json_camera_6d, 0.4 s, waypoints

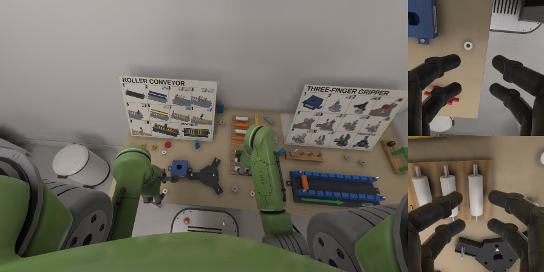R 172 127 765, 0 47 88, -11 88 -47, 27, tips 19 -21 146, 18 21 147, -18 21 146, -18 -21 147. L -165 186 631, 0 47 88, -2 88 -47, 33, tips 18 25 146, 18 -25 147, -18 -25 147, -18 25 147. Base. Camera 806, 0 -47 -88
{"right": {"position": [0.172, 0.127, 0.765], "rotation": [0.994, 0.093, -0.052, -0.107, 0.877, -0.469], "gripper": 0.027, "thumb": [0.019, -0.021, 0.146], "index": [0.018, 0.021, 0.147], "middle": [-0.018, 0.021, 0.146], "ring": [-0.018, -0.021, 0.147]}, "left": {"position": [-0.165, 0.186, 0.631], "rotation": [1.000, 0.017, -0.009, -0.020, 0.881, -0.474], "gripper": 0.033, "thumb": [0.018, 0.025, 0.146], "index": [0.018, -0.025, 0.147], "middle": [-0.018, -0.025, 0.147], "ring": [-0.018, 0.025, 0.147]}, "base": [0.000, 0.000, 0.000]}

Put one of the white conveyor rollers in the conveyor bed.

{"right": {"position": [0.172, 0.146, 0.800], "rotation": [0.994, 0.094, -0.052, -0.107, 0.876, -0.470], "gripper": 0.012, "thumb": [0.019, -0.017, 0.145], "index": [0.018, 0.014, 0.144], "middle": [-0.018, 0.015, 0.145], "ring": [-0.018, -0.013, 0.144]}, "left": {"position": [-0.165, 0.186, 0.631], "rotation": [1.000, 0.017, -0.010, -0.020, 0.880, -0.474], "gripper": 0.033, "thumb": [0.018, 0.024, 0.146], "index": [0.018, -0.025, 0.146], "middle": [-0.018, -0.025, 0.146], "ring": [-0.018, 0.025, 0.146]}, "base": [0.000, 0.000, 0.000]}
